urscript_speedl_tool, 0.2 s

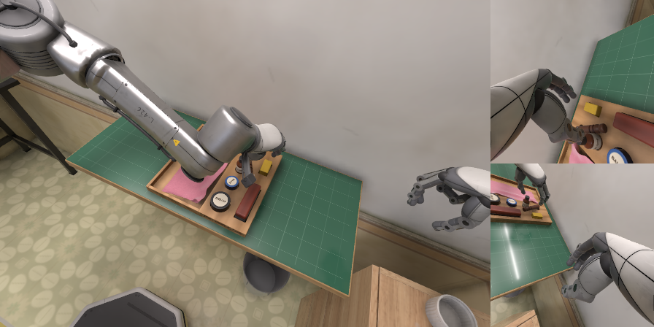R 398 368 197, 0 100 0, -27 0 96, 39, tips 14 23 134, 26 78 136, 7 79 135, -11 43 71. L 84 453 387, -6 94 34, -87 12 -48, 62, tips 12 -12 134, 26 -90 135, 7 -90 135, -11 -43 71. Base. Camera 574, 7 78 62, 100 -9 0

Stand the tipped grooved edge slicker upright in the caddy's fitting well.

speedl(in_tool([0.000, 0.000, 0.000, 0.00, 0.00, 0.00]), a=5) # right
rq_move(160) # right
set_thumb([0.000, 0.000, 0.000]) # right
set_index([0.000, 0.000, 0.000]) # right
set_middle([0.000, 0.000, 0.000]) # right
set_ring([0.000, 0.000, 0.000]) # right
speedl(in_tool([0.009, 0.031, -0.003, 0.03, -0.42, 0.52]), a=5) # left
rq_move(102) # left
set_thumb([0.000, 0.000, 0.000]) # left
set_index([0.000, 0.000, 0.000]) # left
set_middle([0.000, 0.000, 0.000]) # left
set_ring([0.000, 0.000, 0.000]) # left
set_base([0.000, 0.000, 0.00])
